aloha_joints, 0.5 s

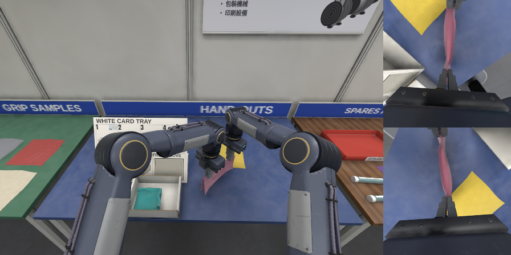R joints -2 55 10 57 -29 74 -116, 625 -172 912, 0 0 -100, 73 68 0, 2. L joints -25 60 13 65 -30 71 -1, 529 -70 911, -1 0 -100, -73 -68 0, 3. Torso joints 484. Base. Camera 61 -1 1512, 79 0 -61, 0 -100 0
[-0.438, 1.040, 0.227, 1.127, -0.516, 1.240, -0.014, 0.02, -0.032, 0.954, 0.174, 0.988, -0.508, 1.298, -2.023, 0.02, 0.484, 0.000, 0.000, 0.000]

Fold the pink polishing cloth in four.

[-0.442, 1.040, 0.224, 1.126, -0.512, 1.241, 0.004, 0.00, -0.031, 0.954, 0.179, 0.990, -0.512, 1.290, -2.042, 0.00, 0.484, 0.000, 0.000, 0.000]
